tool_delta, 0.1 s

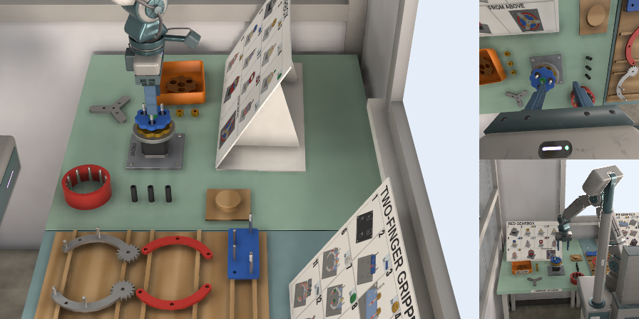R -175 933 1306, 1 100 0, 0 0 -100, 54. Base. Camera 1104, 0 64 77, 100 0 0

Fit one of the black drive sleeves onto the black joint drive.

R512546520500500500468 B500500500
